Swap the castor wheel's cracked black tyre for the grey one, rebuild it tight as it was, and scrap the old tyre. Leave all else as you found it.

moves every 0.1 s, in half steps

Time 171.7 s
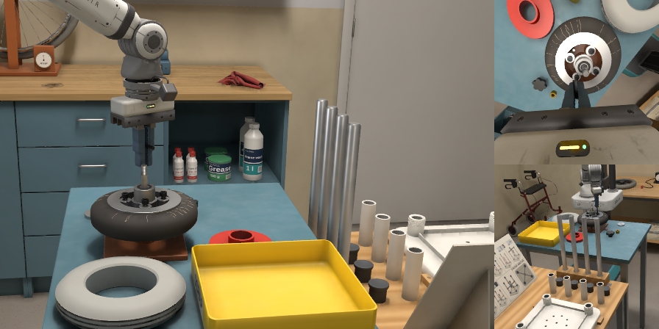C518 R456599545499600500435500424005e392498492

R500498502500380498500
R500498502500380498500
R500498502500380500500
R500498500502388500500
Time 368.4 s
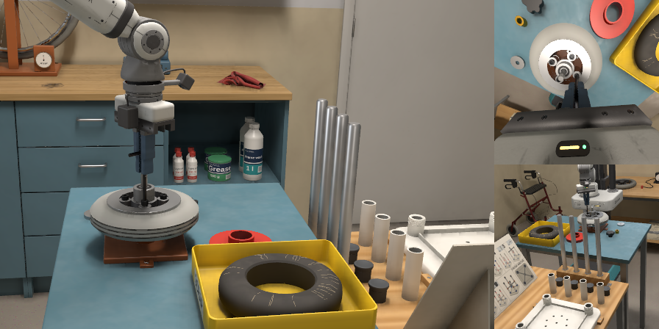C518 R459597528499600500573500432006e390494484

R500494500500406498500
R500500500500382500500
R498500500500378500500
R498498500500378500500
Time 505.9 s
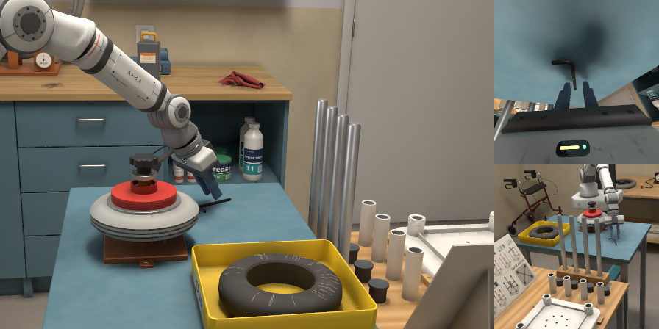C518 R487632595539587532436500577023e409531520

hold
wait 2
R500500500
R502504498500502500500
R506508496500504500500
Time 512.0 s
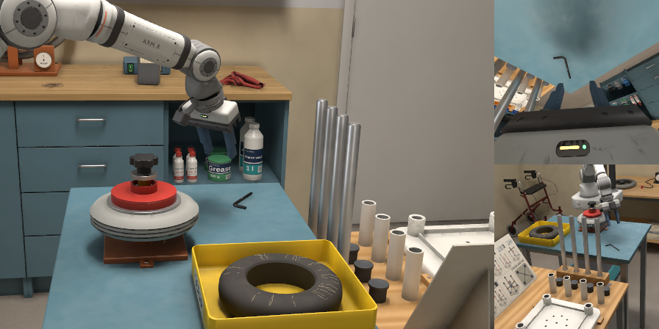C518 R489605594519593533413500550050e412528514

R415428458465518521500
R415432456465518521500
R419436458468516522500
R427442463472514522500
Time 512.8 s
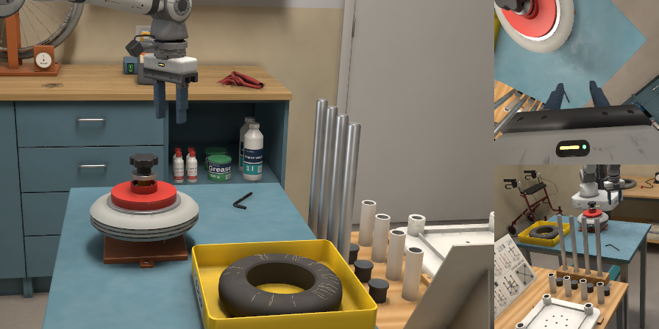C518 R465586582501600500423501564050e401517514

R500500500
hold
hold
hold
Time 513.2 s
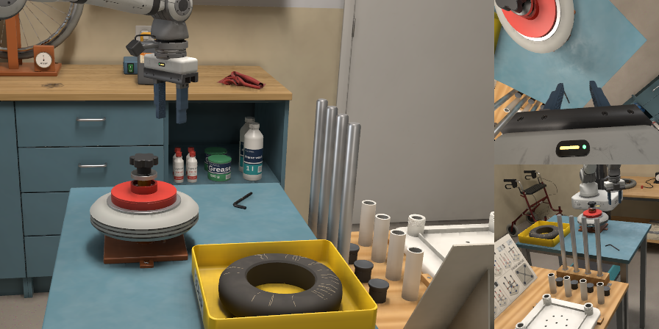C518 R465586582501600500423501564050e402518514

hold
hold
hold
hold
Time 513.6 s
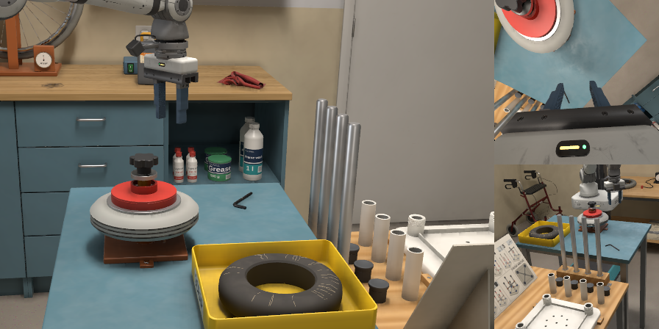C518 R465586582501600500423501564050e402518514

hold
hold
hold
hold
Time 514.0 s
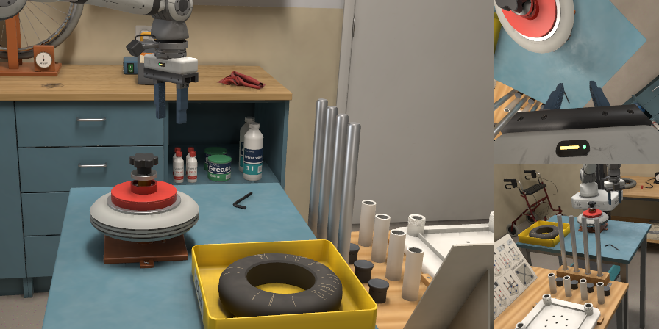C518 R465586582501600500423501564050e402518514

done
